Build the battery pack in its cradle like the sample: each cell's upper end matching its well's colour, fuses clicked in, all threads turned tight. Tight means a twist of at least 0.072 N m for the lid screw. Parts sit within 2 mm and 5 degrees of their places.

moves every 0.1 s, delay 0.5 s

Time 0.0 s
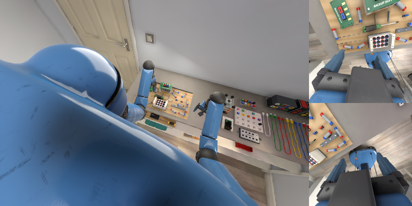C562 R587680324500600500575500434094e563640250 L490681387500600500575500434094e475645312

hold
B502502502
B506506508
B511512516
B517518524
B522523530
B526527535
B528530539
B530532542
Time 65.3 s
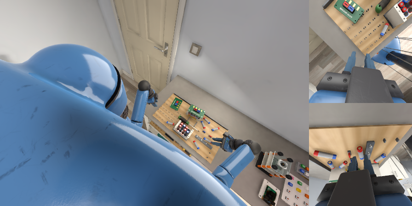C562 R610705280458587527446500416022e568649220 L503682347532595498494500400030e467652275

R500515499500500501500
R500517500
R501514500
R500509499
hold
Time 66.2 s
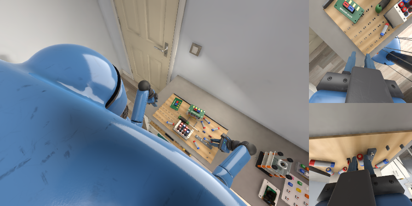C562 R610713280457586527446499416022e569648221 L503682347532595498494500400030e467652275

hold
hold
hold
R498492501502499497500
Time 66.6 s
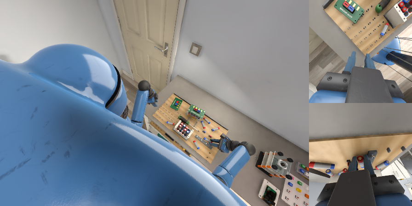C562 R610714280457586527446500416022e569648221 L503682347532595498494500400030e467652275

R496484502503497493500
R492478503506494488500
R487474506509491482500
R482473508511489477500
R478473510513486474500
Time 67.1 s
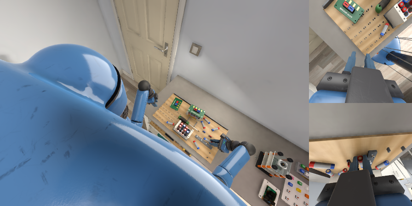C562 R610714280458587527446500416016e569648221 L503682347532595498494500400030e467652275

R476473511513483473500
R474473511512481473500
R472474512511479474500
R470476512511478475500
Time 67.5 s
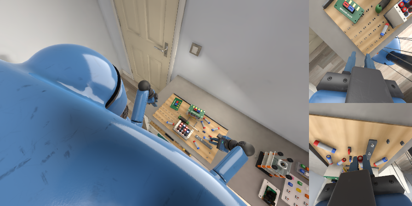C562 R606704282475591533458520412016e559651215 L503682347532595498494500400030e467652275

R469479512510477476500
R468482512509477477500
R466485513508476477500
R466488513508475477500
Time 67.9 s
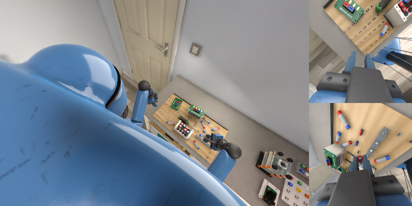C562 R595692287502588547496547412016e543651201 L503682347532595498494500400030e467652275

R465491513508475477500
R465495512507475477500
R464499512507475477500
R464501512508476477500
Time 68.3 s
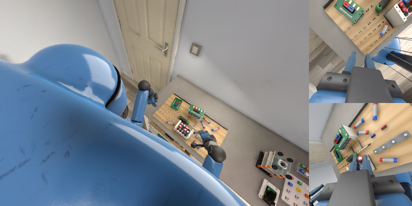C562 R581683292514577562545551426016e537648186 L503682347532595498494500400030e467652275

R465504511508477479500
R468507510507479481500
R475508508505484485500
R482507506504489490500
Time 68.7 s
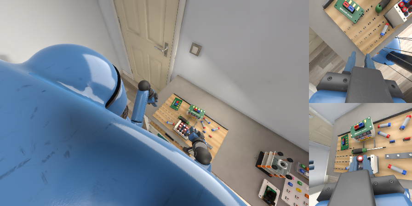C562 R565679298514564575584533456016e542646176 L503682347532595498494500400030e467652275

R491504503502494495500
hold
hold
R501508500
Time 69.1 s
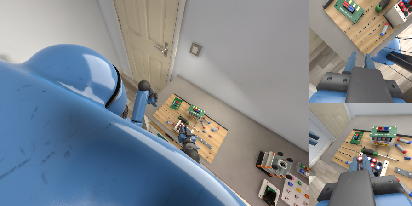C562 R550682302505552585599507490016e549645173 L503682347532595498494500400030e467652275

R501516500
R500519500500501500500
R500519500499501500500
R500515500
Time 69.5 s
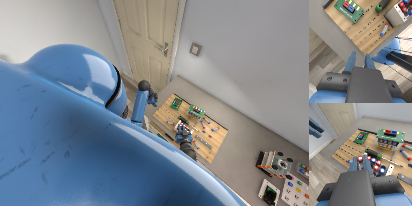C562 R547683304502550587600500497016e551645173 L503682347532595498494500400030e467652275

R500510500
hold
R500501500
hold
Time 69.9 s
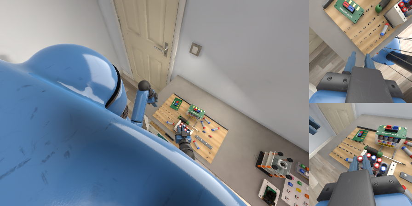C562 R547690304503550587600500497016e551645174 L503682347532595498494500400030e467652275

hold
R500504500
R500508500500500500510
R500506500500500500508
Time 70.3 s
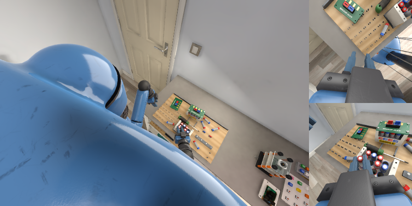C562 R547694304503550586600500496016e551646175 L503682347532595498494500400030e467652275

hold
hold
hold
hold
hold
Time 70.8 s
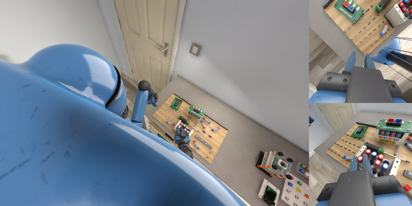C562 R547696304503551586600500496016e551646176 L503682347532595498494500400030e467652275

hold
R502493500500499498500
R506485500499499496505
R513483500497498490500
R520485500495496482500
R528489501493494476500
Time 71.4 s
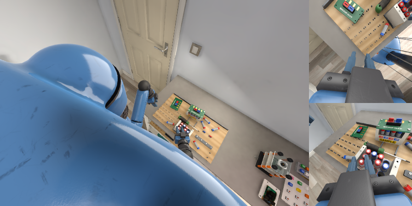C562 R547696304503551586600500496024e551646176 L503682347532595498494500400030e467652275

R535495502490492472500
R538499502487491470500
R538501501486490469500
R539503500484489470500
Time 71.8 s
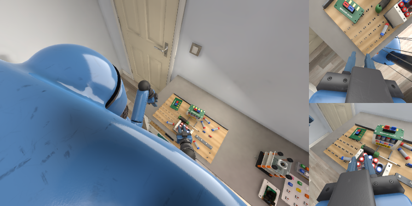C562 R551690304507553585599488500029e550646175 L503682347532595498494500400030e467652275

R539505500482488472500
R539506500480487474500
R539508500478486475500
R538509500477485477500
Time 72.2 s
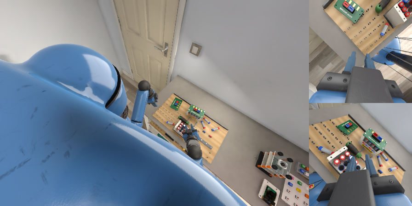C562 R567688305520560577585450517029e546647179 L503682347532595498494500400030e467652275

R537510500476484480500
R537512499475483482500
R536513499474483485500
R535514498473482488500
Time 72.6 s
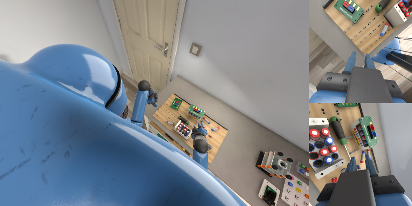C562 R584691305533569564552430548029e544649188 L503682347532595498494500400030e467652275

R533514498473481490500
R531515498473481493500
R528514499475482496500
R523511499480486498500
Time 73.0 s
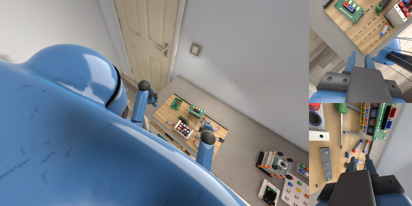C562 R601696304541579546516444581029e546651201 L503682347532595498494500400030e467652275

R516508498485490499500
R508504498492494500500
R502500500
hold
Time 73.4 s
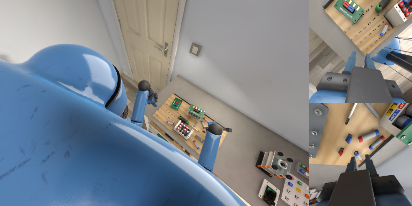C562 R615703304542588524485481597029e553651216 L503682347532595498494500400030e467652275

hold
R499505500
R500512500499501500500
R500516500
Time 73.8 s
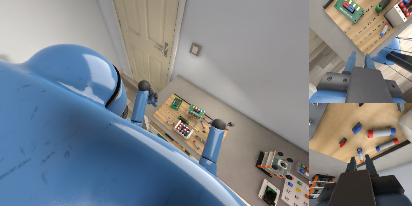C562 R621706303540591512471500596029e559649225 L503682347532595498494500400030e467652275

R500516500
R500512500
R500508500
hold
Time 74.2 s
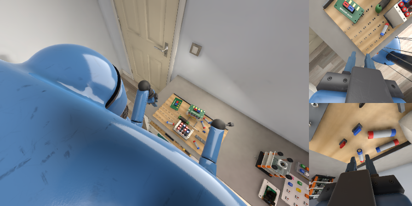C562 R621707303540591512472500596029e559649226 L503682347532595498494500400030e467652275

hold
R500500500500500500470
hold
hold
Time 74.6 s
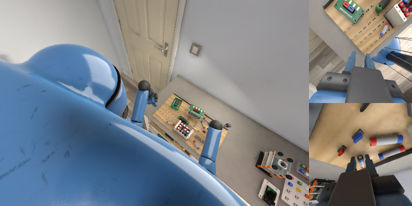C562 R621714303540591511472500596029e559649227 L503682347532595498494500400030e467652275

hold
hold
hold
hold
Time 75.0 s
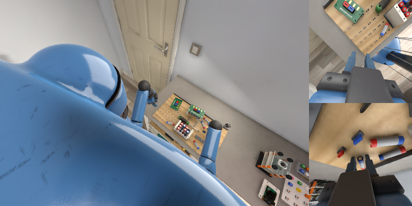C562 R621714303540591511472500596029e559649227 L503682347532595498494500400030e467652275

hold
R496492500502501502500
R492485500505504505500
R485482499508508510500
R478480499511511516500
R472480500514513522500
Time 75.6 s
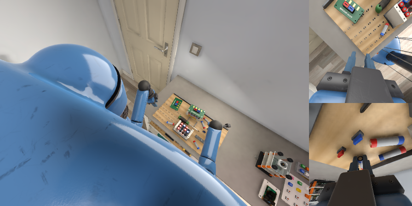C562 R621714303540591511472500596016e559649227 L503682347532595498494500400030e467652275

R468481500515515526500
R464481500513515529500
R463480500512514531500
R462479499510512532500
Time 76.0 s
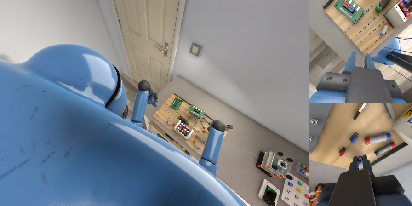C562 R616708303531594517482488598016e558650224 L503682347532595498494500400030e467652275

R462478499508510533500
R462478499506508535500
R462477498505506536500
R463477498503504535500
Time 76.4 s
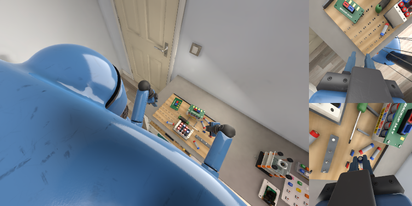C562 R601699303499594534512467594016e556651219 L503682347532595498494500400030e467652275

R465478498501502534500
R470484497500500531500
R476491497500499525500
R485499498500499516500
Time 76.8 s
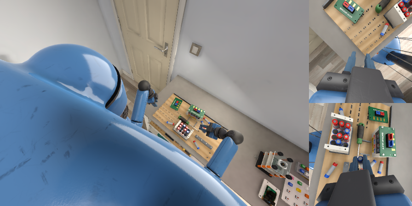C562 R585690303460579547542471586016e556651216 L503682347532595498494500400030e467652275

R492504499500499509500
R497504500
hold
hold
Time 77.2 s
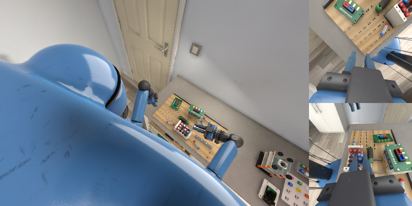C562 R570682302429551549553493584016e556651215 L503682347532595498494500400030e467652275

hold
R500508499
R500516499499500501500
R501519500
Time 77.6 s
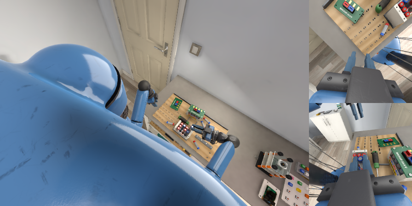C562 R567683301423542548553499585016e557651216 L503682347532595498494500400030e467652275

R501519500
R501515499
R500509500
R500504500
hold
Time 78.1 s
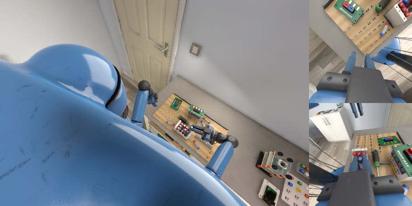C562 R567686301423542548553500585016e557651216 L503682347532595498494500400030e467652275

hold
R500500500
hold
R500503500
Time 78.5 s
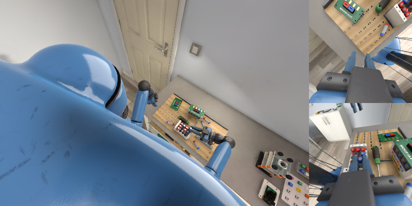C562 R567693301423542548553500585016e558651217 L503682347532595498494500400030e467652275

R500506500500500500510
R500505500500500500508
hold
hold
hold
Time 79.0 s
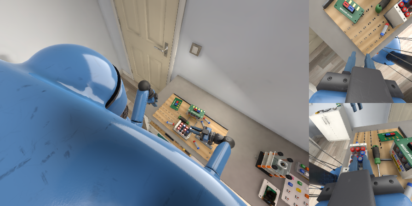C562 R567693301423542548553500585016e558651217 L503682347532595498494500400030e467652275

hold
hold
hold
hold
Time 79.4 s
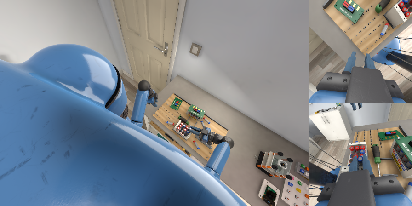C562 R567695301423542548553500585021e559651218 L503682347532595498494500400030e467652275

hold
hold
R502497501497502501500
R505494502493505502505
R508495503487509504500
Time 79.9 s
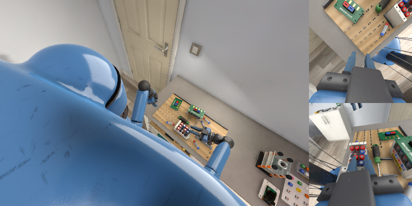C562 R567695301423542548553500585024e559651218 L503682347532595498494500400030e467652275

R511498504481513507500
R515501506478516509500
R516503507476518509500
R516504507475519510500
R516504507475520510500
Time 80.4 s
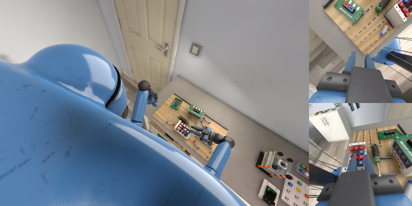C562 R569694302424543548556505583024e559651218 L503682347532595498494500400030e467652275

R516505506476520510500
R516504506477521511500
R517504506477522511500
R517504506477522510500
